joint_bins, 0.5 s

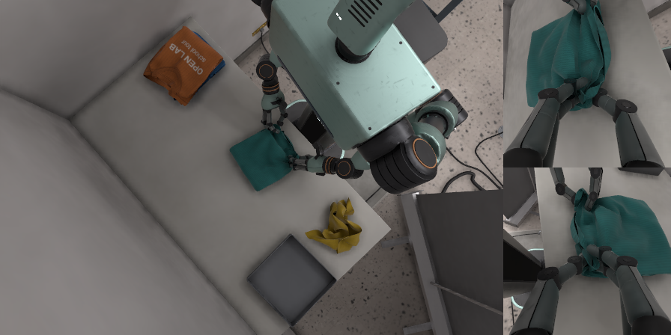R joints -52 -6 107 55 -56 -41, 139 -54 38, 24 70 -67, 96 -6 28, 0, tips 0 -4 144, 12 7 147, -12 12 145. L joints -56 -5 104 66 -37 -70, 153 78 22, 46 -55 -70, -81 6 -58, 0, tips 0 6 146, 12 -6 147, -12 -8 147. Torso joints 870. Base. Camera 377 129 1322, -6 -9 -99, -84 55 0

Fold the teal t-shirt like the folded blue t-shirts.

125 128 143 121 116 145 0 128 128 128 128 128 128 128 128 128 124 131 161 79 97 196 0 128 128 128 128 128 128 128 128 128 128 128 128 128
